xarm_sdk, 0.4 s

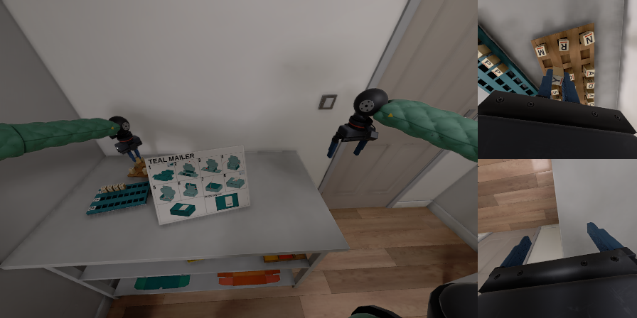R 600 -517 1081, 0 0 -100, 0 100 0, 110. L 933 460 905, 0 0 -100, 78 -62 0, 19. Base. Camera 147 -14 1477, 77 -11 -63, -15 -99 0
right.set_servo_cartesian([600.4, -517.1, 1081.3, 179.9, -0.1, 180.0])
right.set_gripper_position(850)
left.set_servo_cartesian([933.3, 460.3, 904.9, 179.8, 0.0, 51.6])
left.set_gripper_position(146)
base.move(0.0, 0.0, 0.0)

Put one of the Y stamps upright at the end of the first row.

right.set_servo_cartesian([600.8, -517.3, 1081.3, 179.9, -0.2, 180.0])
left.set_servo_cartesian([913.0, 463.3, 911.5, 179.9, -0.1, 33.4])
left.set_gripper_position(70)
